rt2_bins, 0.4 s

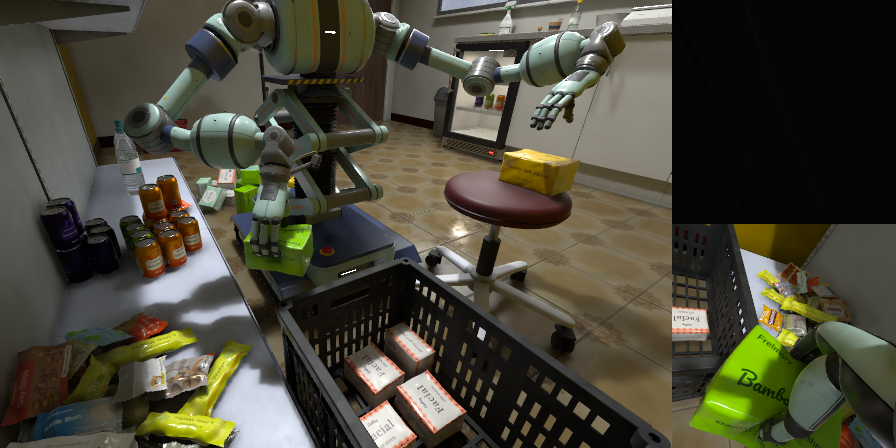R 421 -302 370, -6 4 -100, 76 -64 -7, 54, tips 16 7 125, 21 76 125, 4 76 125, -13 83 122. L 565 393 583, -1 -1 -100, -4 100 -1, 96, tips 15 36 106, 21 -130 107, 4 -131 108, -13 -131 104. Camera 1007 -505 731, -77 46 -45, 51 86 1

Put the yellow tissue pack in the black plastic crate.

0 185 179 125 133 130 184 147 128 123 128 128 129 129 128 127 128 128 128 128 128 128 128 128 128 128 0 128 128 128 128 128 128 128 128 128 128 128 128
